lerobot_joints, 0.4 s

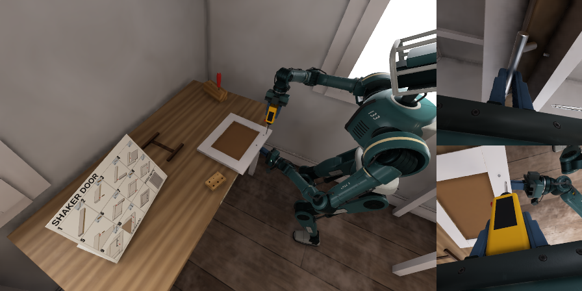R joints 79 21 -63 87 81 -100 -17, 501 -40 1004, 5 22 -98, -98 18 -1, 42. L joints 26 19 -75 75 -91 -40 39, 517 -7 757, 89 -45 4, -4 0 100, 11. Torso joints 371. Base. Camera 509 856 1719, 20 -63 -75, -95 -32 2
{"right_j1.pos": 78.6, "right_j2.pos": 20.7, "right_j3.pos": -62.6, "right_j4.pos": 87.5, "right_j5.pos": 81.0, "right_j6.pos": -100.0, "right_j7.pos": -16.8, "right_grip.pos": 38, "left_j1.pos": 25.7, "left_j2.pos": 19.4, "left_j3.pos": -74.6, "left_j4.pos": 75.4, "left_j5.pos": -90.7, "left_j6.pos": -40.4, "left_j7.pos": 38.6, "left_grip.pos": 10, "t1.pos": 371.3, "forward.pos": 0.0, "left.pos": 0.0, "turn_left.pos": 0.0}

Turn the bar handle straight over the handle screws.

{"right_j1.pos": 78.7, "right_j2.pos": 20.7, "right_j3.pos": -62.6, "right_j4.pos": 87.5, "right_j5.pos": 81.1, "right_j6.pos": -100.1, "right_j7.pos": -16.8, "right_grip.pos": 29, "left_j1.pos": 26.7, "left_j2.pos": 18.5, "left_j3.pos": -74.9, "left_j4.pos": 73.0, "left_j5.pos": -91.5, "left_j6.pos": -40.0, "left_j7.pos": 40.6, "left_grip.pos": 0, "t1.pos": 371.4, "forward.pos": 0.2, "left.pos": -0.1, "turn_left.pos": 0.0}
